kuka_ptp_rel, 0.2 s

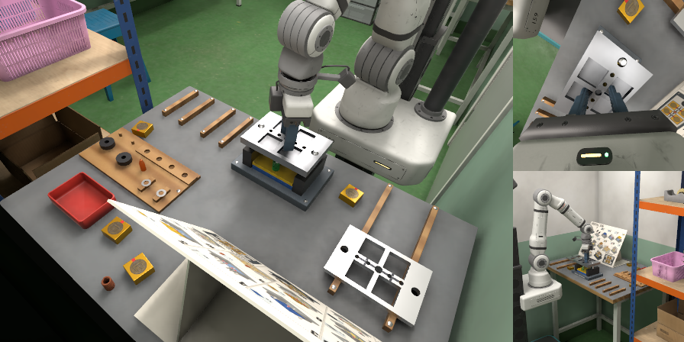R joints 11 2 132 0 46 40, 395 -65 109, 0 0 -100, 77 64 0, 38. Torso joints 393. Camera 850 153 545, -57 -36 -74, -58 81 6

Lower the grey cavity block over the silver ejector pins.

PTP_REL {A1 0.05, A2 0.51, A3 0.26, A4 0.01, A5 -0.76, A6 -0.06}
GRIP(0.2)
